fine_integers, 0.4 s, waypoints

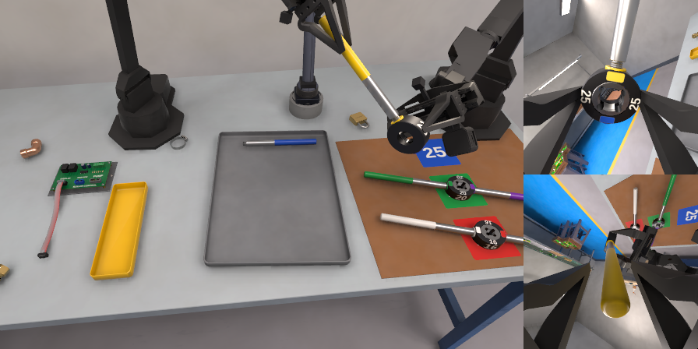R 343 -5 391, 50 59 -63, -86 42 -29, 48. L 431 104 277, 75 -66 3, -44 -53 -72, 59. Camera 839 -132 647, -67 -1 -75, 2 100 -2
34288,-484,39057,-13324,18326,2561,4775,43090,10354,27732,-15411,14829,-22119,5938

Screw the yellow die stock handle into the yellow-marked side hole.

34110,-446,38955,-19827,11001,-1971,4775,43100,10356,27726,-15419,14825,-22125,4938
